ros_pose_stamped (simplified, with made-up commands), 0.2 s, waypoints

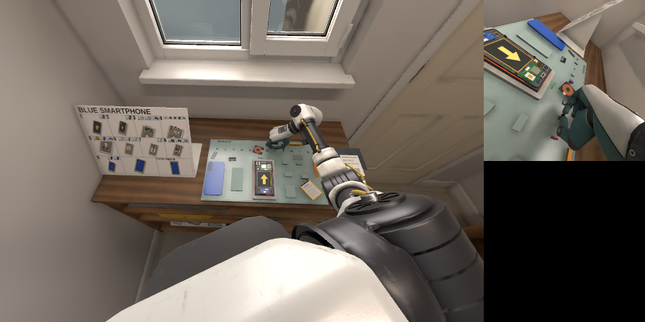R 457 -377 29, -1 -1 -100, 47 88 -2, 0, tips 17 35 106, 19 55 108, 6 44 68, -10 41 61, -21 40 55. Base. Camera 65 -33 708, 49 -21 -85, -39 -92 0
pose: {position: {x: 0.4569, y: -0.3769, z: 0.0294}, orientation: {x: -0.244, y: -0.970, z: 0.007, w: 0.005}}
gripper: {position: 0.0000}
thumb: {thumb_x: 0.0172, thumb_y: 0.0347, thumb_z: 0.1061}
index: {index_x: 0.0187, index_y: 0.0548, index_z: 0.1079}
middle: {middle_x: 0.0065, middle_y: 0.0435, middle_z: 0.0682}
ring: {ring_x: -0.0097, ring_y: 0.0411, ring_z: 0.0610}
little: {little_x: -0.0213, little_y: 0.0404, little_z: 0.0551}
base: {forward: 0.0000, left: 0.0000, turn_left: 0.000}

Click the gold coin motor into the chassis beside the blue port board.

pose: {position: {x: 0.4388, y: -0.3589, z: 0.0454}, orientation: {x: -0.244, y: -0.970, z: 0.008, w: -0.001}}
thumb: {thumb_x: 0.0172, thumb_y: 0.0376, thumb_z: 0.1050}
index: {index_x: 0.0189, index_y: 0.0522, index_z: 0.1064}
middle: {middle_x: 0.0063, middle_y: 0.0434, middle_z: 0.0689}
ring: {ring_x: -0.0098, ring_y: 0.0412, ring_z: 0.0615}
little: {little_x: -0.0205, little_y: 0.0401, little_z: 0.0554}
